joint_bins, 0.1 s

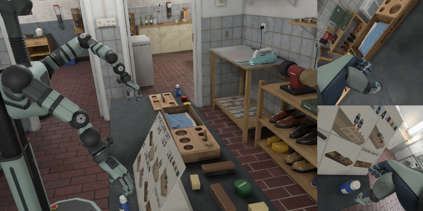R joints 151 55 -17 97 24 10 -20, 441 -578 137, 0 0 -100, 71 -70 0, 66, tips 12 0 104, 18 78 106, 3 78 105, -11 79 102. L joints 120 21 50 94 51 -2 -20, 555 129 182, -21 1 -98, -98 4 21, 36, tips 13 -15 105, 18 -63 105, 4 -64 105, -11 -64 102. Torso joints 769. Base. Camera 484 -1305 728, 14 91 -39, 98 -18 -8

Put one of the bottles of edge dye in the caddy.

122 130 131 126 126 130 128 207 128 128 128 128 128 128 128 128 128 128 128 128 128 128 128 128 128 128 128 115 128 128 128 128 128 128 128 128 128 128 128 128 128 128 128 128
